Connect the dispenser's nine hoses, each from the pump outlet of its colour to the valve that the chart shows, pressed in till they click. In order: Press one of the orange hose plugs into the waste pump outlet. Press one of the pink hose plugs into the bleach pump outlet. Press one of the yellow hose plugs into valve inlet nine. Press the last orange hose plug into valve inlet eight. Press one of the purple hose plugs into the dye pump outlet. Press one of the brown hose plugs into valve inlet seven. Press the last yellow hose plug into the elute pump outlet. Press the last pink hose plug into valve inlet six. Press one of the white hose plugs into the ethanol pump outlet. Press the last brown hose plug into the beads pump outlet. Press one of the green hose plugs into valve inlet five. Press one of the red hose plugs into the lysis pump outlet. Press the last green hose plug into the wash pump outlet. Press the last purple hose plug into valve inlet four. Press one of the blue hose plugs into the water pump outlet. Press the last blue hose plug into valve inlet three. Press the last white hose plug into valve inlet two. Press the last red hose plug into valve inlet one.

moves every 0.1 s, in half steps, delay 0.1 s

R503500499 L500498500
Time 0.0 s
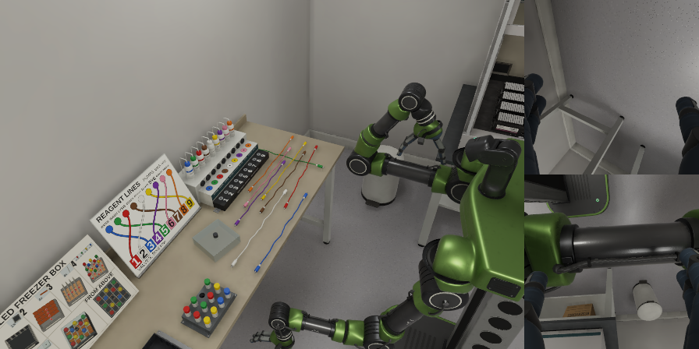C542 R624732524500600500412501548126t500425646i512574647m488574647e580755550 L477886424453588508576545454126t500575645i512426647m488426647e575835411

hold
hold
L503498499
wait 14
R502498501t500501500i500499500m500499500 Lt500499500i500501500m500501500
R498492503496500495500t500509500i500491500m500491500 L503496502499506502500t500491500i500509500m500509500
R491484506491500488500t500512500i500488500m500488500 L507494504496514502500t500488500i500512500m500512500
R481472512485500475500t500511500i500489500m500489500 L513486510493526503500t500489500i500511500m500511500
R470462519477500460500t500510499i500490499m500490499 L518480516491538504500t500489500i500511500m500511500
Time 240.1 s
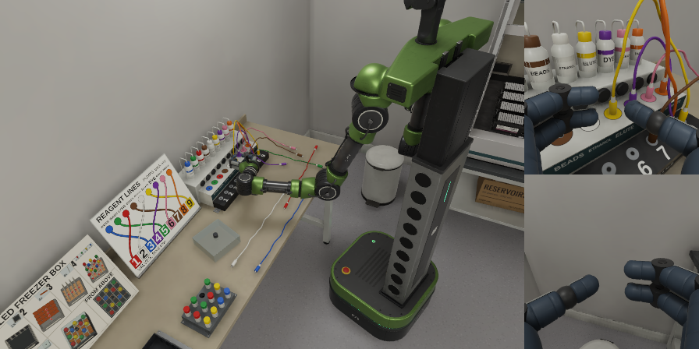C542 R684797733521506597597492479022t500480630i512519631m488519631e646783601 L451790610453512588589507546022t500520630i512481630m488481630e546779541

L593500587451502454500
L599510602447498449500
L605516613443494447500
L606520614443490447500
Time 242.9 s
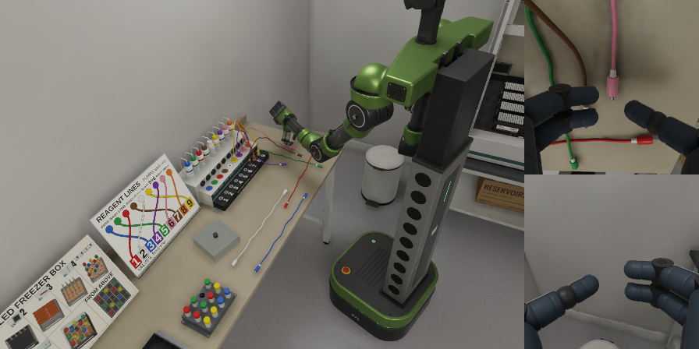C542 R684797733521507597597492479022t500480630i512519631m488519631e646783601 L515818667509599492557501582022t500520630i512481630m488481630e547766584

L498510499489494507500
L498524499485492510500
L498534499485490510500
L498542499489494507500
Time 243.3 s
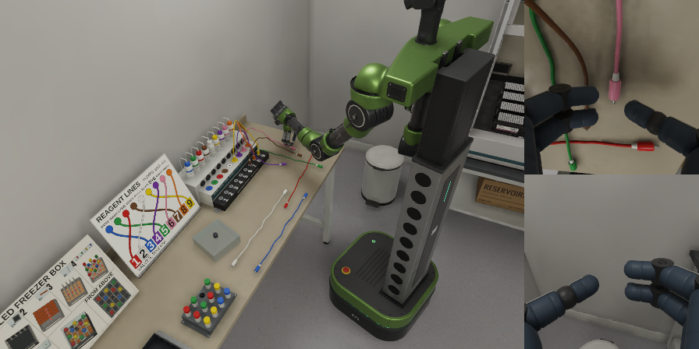C542 R684797733521507597597492479022t500480630i512519631m488519631e646783601 L515820667506599487554508584022t500520630i512481630m488481630e547765585

L501542498
L501540498
L500536496
L499530497
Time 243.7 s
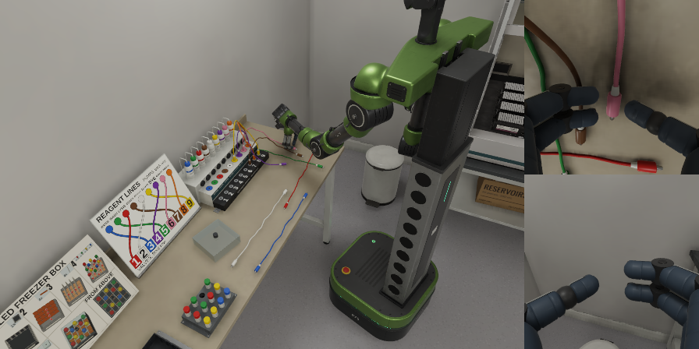C542 R684797733521507597597492479022t500480630i512519631m488519631e646783601 L515827667504598483552512584022t500520630i512481630m488481630e547764587

L499522497
L501514498
L500512496
Lt500497501i500505500m500505500
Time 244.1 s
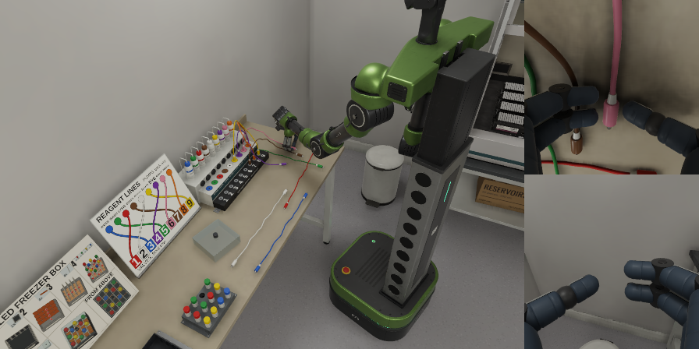C542 R684797733521507597597492479022t500480630i512519631m488519631e646783601 L515829667504599484552512585020t500518628i512481630m488481630e547764587

hold
Lm500505500
Lt500498502i500505500m500505500
Lt500498502i500505500m500505500
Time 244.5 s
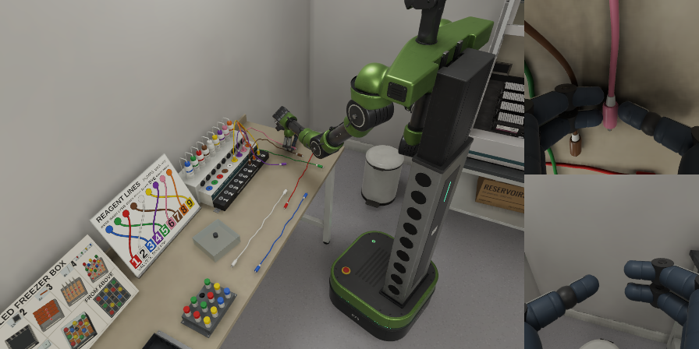C542 R684798733521507597597492479022t500480630i512519631m488519631e646783601 L515830667504599484552512585011t500514627i512485630m488486631e547764587

Lm500501500
Lt500503502i500501500m500501499
Lt500494497i500507496m500508496
Lt500486490i500513492m500515491
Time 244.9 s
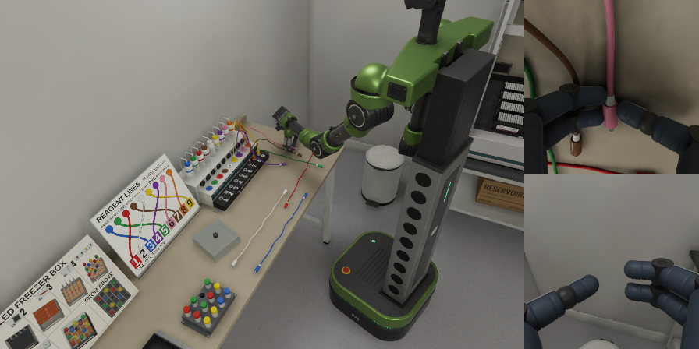C542 R684797733521507597597492479022t500480630i512519631m488519631e646783601 L515830667504599484552512585008t500513627i512488631m488487631e547764587

Lt500480485i500518489m500519488
Lm500518489
Lt500484489i500516491
L500498496
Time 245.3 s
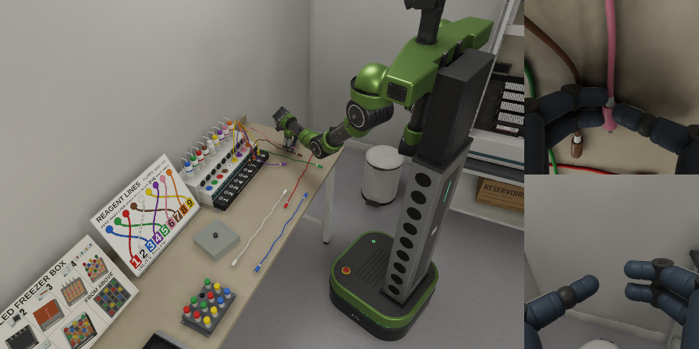C542 R684797733521507597597492479022t500480630i512519631m488519631e646783601 L514830667504599484552512585003t500509624i512489629m488488631e547764587

L500490496
L500480496
L501468498
L501458498
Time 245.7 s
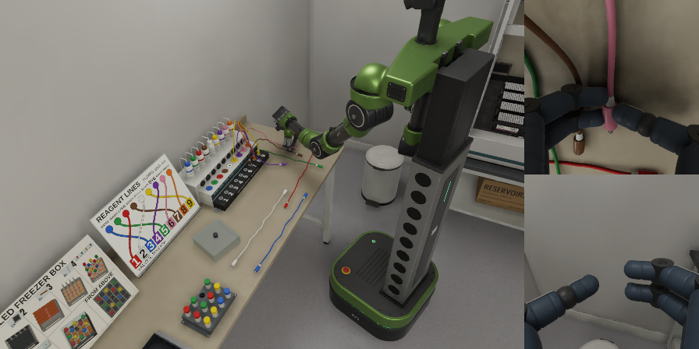C542 R684797733521507597597492479022t500480630i512519631m488519631e646783601 L514829667504599483552512584003t500509624i512489630m488488631e547764587

L501454498
L501456498
L499464497
L499476497
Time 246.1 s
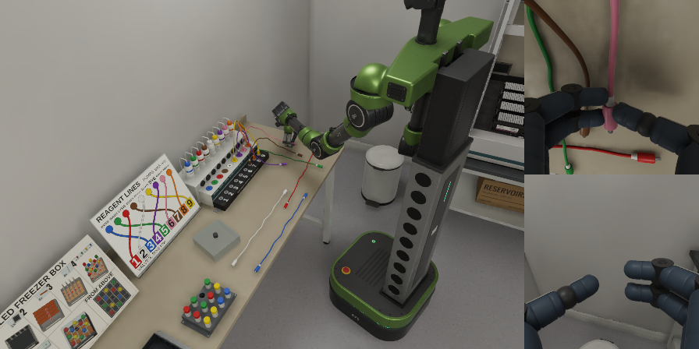C542 R684797733521507597597492479022t500480630i512519631m488519631e646783601 L515822667504599483552512585003t500509624i512489630m488488631e547764587

L499486497
hold
hold
hold
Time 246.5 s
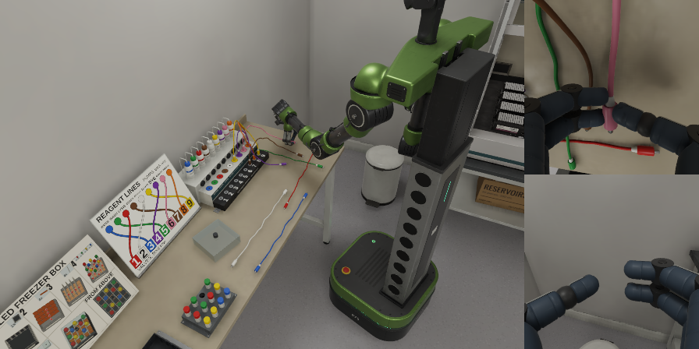C542 R684797733521507597597492479022t500480630i512519631m488519631e646783601 L515820667504599483552512584003t500509624i512489630m488488631e547764587

hold
L501490498
L501478498
L499460497
L496446495503500502500
L487438487510504503500
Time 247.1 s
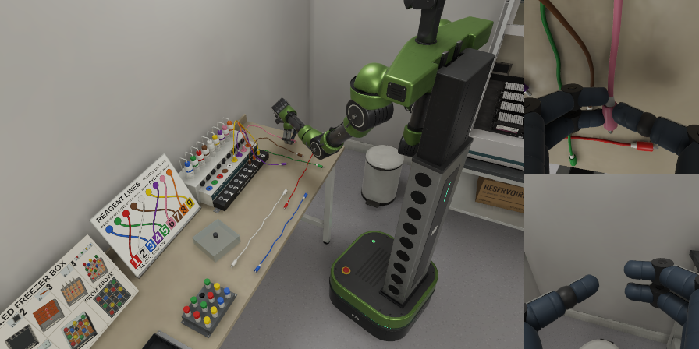C542 R684797733521507597597492479022t500480630i512519631m488519631e646783601 L515817667504599483552512584003t500509624i512489630m488488631e547764587

L476440474517510506500
L460452457529518510500
L446466442538524514500
L432484426549528520500
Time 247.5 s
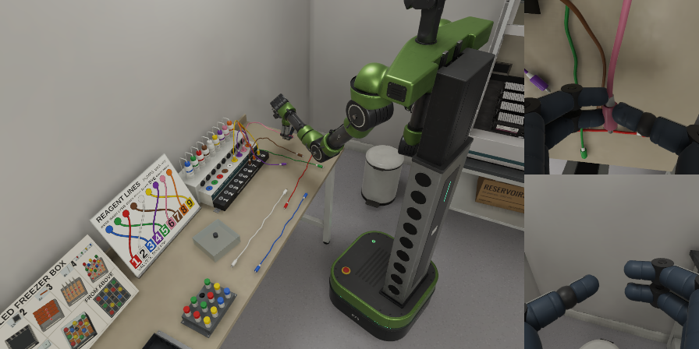C542 R684797733521507597597492479022t500480630i512519631m488519631e646783601 L511808664501600492555507583003t500509624i512489630m488488631e547767583

L424494414556532527500
L421498403560532532500
L420498397560530536500
L422494394561526539500
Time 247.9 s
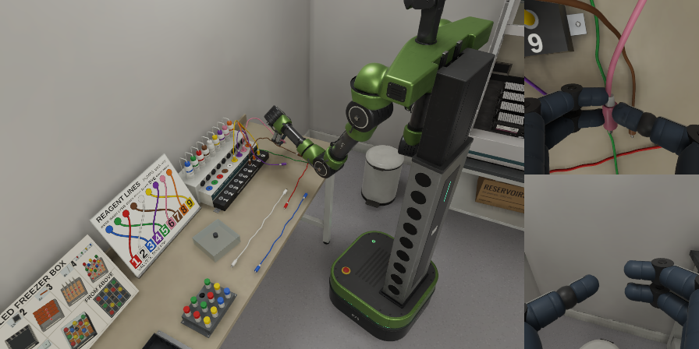C542 R684797733521506597597492479022t500480630i512519631m488519631e646783601 L499806653489597521569492572003t500509624i512489630m488488631e550775566

L424490391560522543500
L426486387560516548500
L430480385559512552500
L433474382557504556500
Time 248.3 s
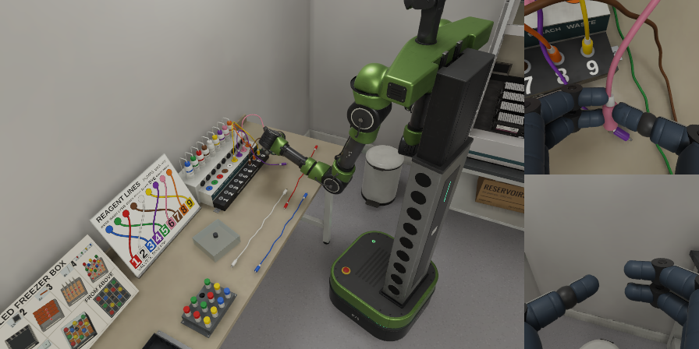C542 R684797733521506597597492479022t500480630i512519631m488519631e646783601 L486805636474580554580487559003t500509624i512489630m488488631e557781550

L437470380558500559500
L442466376554494561500
L446464376550488563500
L451468391545484560500
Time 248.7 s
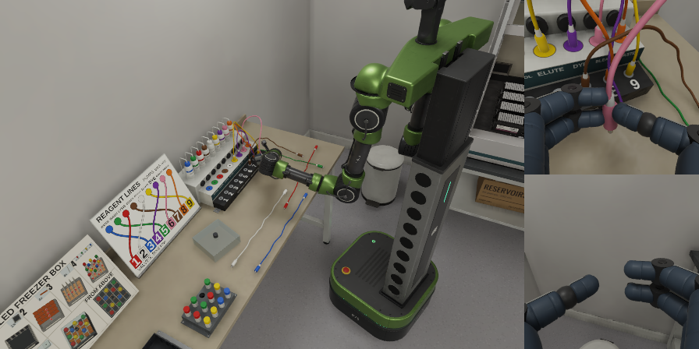C542 R684797733521506597597492479022t500480630i512519631m488519631e646783601 L475800618455548575584494554003t500509624i512489630m488488631e567784540

L457478413538482556500
L461496448529484545500
L461514483520486533500
L462534524513490522500
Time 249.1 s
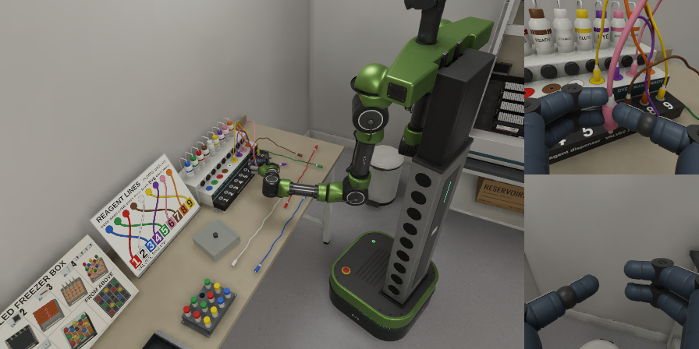C542 R684797733521506597597492479022t500480630i512519631m488519631e646783601 L467795603439514578579506561003t500509624i512489630m488488631e573784537

L461548553
L463554569
L467554569
L474548559
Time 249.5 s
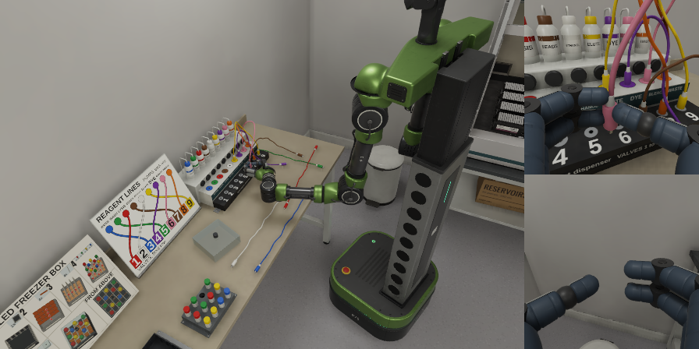C542 R684797733521506597597492479022t500480630i512519631m488519631e646783601 L461802609435504576576509565003t500509624i512489630m488488631e567784539

L479538546
L486526531
L491516518
L497508510
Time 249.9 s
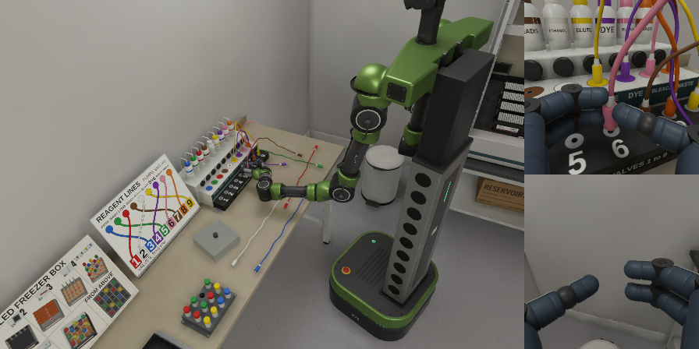C542 R684797733521506597597492479022t500480630i512519631m488519631e646783601 L456809617434503575575509565003t500509624i512489630m488488631e560783541

hold
hold
hold
hold
hold
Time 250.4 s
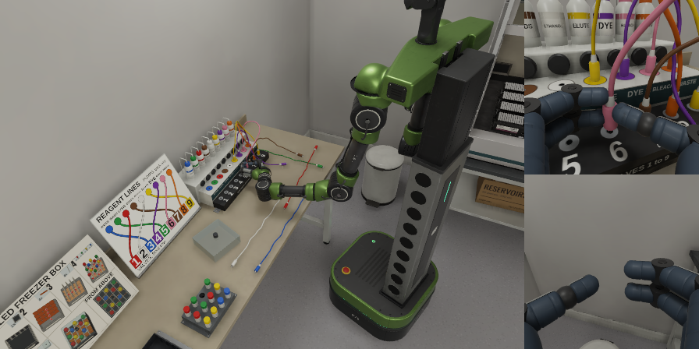C542 R684797733521506597597492479022t500480630i512519631m488519631e646783601 L456810619435504576575509565003t500509624i512489630m488488631e559782542

L493504503498500499500
L488510509
L486514512
L488514512498500499500
L492512509
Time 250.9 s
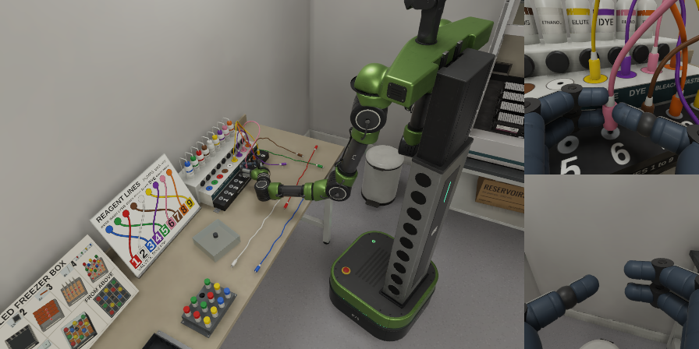C542 R684797733521506597597492479022t500480630i512519631m488519631e646783601 L454811620435505575576510565003t500509624i512489630m488488631e557782543

L496510507
L498508503
L500510500
L501514498
